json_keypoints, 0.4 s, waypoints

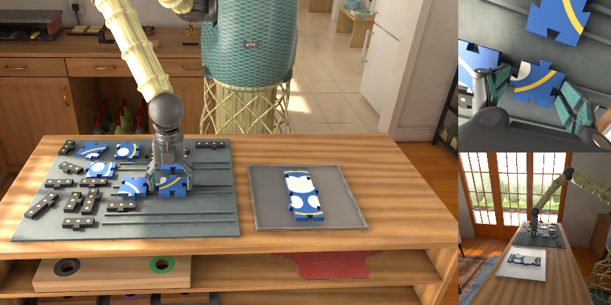R 763 -220 35, 0 0 -100, -9 100 0, 93. Base. Camera 1680 -42 725, -85 -2 -53, -3 100 2
{"arm": {"points": [762.5, -219.3, 155.1, 768.2, -275.9, 35.3, 757.8, -163.3, 35.0]}, "base": [0.0, 0.0, 0.000]}

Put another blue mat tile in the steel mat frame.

{"arm": {"points": [762.4, -219.3, 155.1, 767.7, -269.8, 35.3, 758.3, -169.4, 35.0]}, "base": [0.0, 0.0, -0.001]}
